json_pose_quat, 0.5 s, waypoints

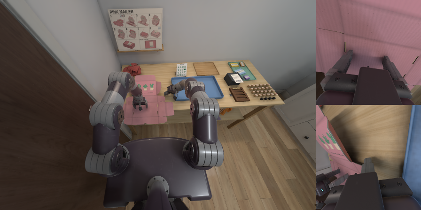R 613 -112 834, 23 59 -78, 14 -81 -57, 0. L 493 116 815, 5 0 -100, 0 -100 0, 91. Base. Camera 10 -5 1623, 52 -3 -85, -6 -100 0
{"right": {"position": [0.613, -0.112, 0.834], "rotation": [0.308, -0.942, -0.031, -0.133], "gripper": 0.000}, "left": {"position": [0.493, 0.116, 0.815], "rotation": [0.000, 1.000, -0.002, 0.026], "gripper": 0.091}, "base": [0.000, 0.000, 0.000]}

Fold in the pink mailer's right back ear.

{"right": {"position": [0.596, -0.099, 0.833], "rotation": [0.307, -0.941, -0.030, -0.138]}, "left": {"position": [0.491, 0.117, 0.807], "rotation": [-0.002, 1.000, 0.003, 0.024], "gripper": 0.094}}
